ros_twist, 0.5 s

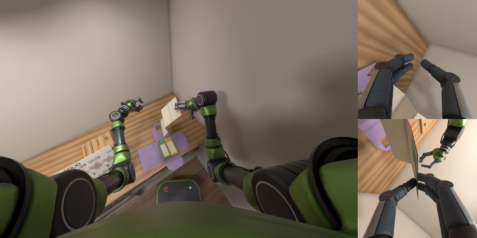R 573 -20 1173, 33 81 -49, -21 57 79, 0, tips 0 -8 145, 12 5 146, -12 5 146. L 709 257 1049, 65 -35 -68, 60 -32 73, 14, tips 0 16 145, 12 -15 147, -12 -15 147. Base. Camera 104 -3 1776, 53 -3 -85, -6 -100 0

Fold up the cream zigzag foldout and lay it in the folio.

right_twist: {linear: {x: -0.160, y: -0.007, z: -0.068}, angular: {x: -0.04, y: 0.04, z: 0.30}}
right_gripper: {position: 0.000}
right_thumb: {thumb_x: 0.000, thumb_y: 0.000, thumb_z: 0.000}
right_index: {index_x: 0.000, index_y: 0.000, index_z: 0.000}
right_middle: {middle_x: 0.000, middle_y: 0.000, middle_z: 0.000}
left_twist: {linear: {x: 0.000, y: 0.000, z: 0.000}, angular: {x: 0.00, y: 0.00, z: 0.00}}
left_gripper: {position: 0.014}
left_thumb: {thumb_x: 0.000, thumb_y: 0.000, thumb_z: 0.000}
left_index: {index_x: 0.000, index_y: 0.000, index_z: 0.000}
left_middle: {middle_x: 0.000, middle_y: 0.000, middle_z: 0.000}
cmd_vel: {linear: {x: 0.000, y: 0.000}, angular: {z: 0.000}}
